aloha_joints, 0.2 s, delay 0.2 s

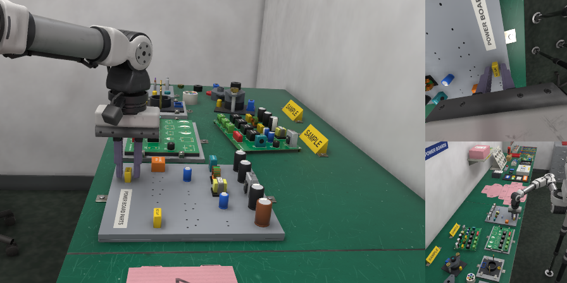R joints 83 99 -98 134 -89 79 -40, 569 -103 20, 0 0 -100, -100 1 0, 21. Torso joints 549. Base. Camera 620 -818 342, 14 93 -34, 99 -12 7
[1.455, 1.719, -1.705, 2.339, -1.554, 1.373, -0.692, 0.19, 0.549, 0.000, 0.000, 0.000]

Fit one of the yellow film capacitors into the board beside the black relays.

[1.454, 1.718, -1.707, 2.338, -1.556, 1.373, -0.701, 0.00, 0.549, 0.000, 0.000, 0.000]
